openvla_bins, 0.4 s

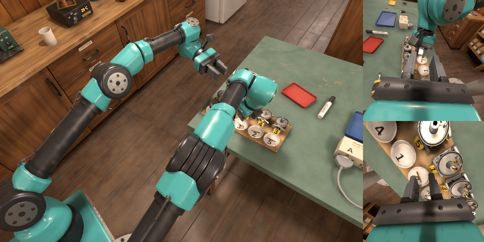R 255 -27 954, -6 39 92, 86 -45 24, 25. L 150 -189 922, 66 68 -32, -75 57 -34, 32. Camera 1692, -9 -59 -80

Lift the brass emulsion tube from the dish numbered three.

122 136 130 125 112 106 67 128 128 128 128 128 128 86
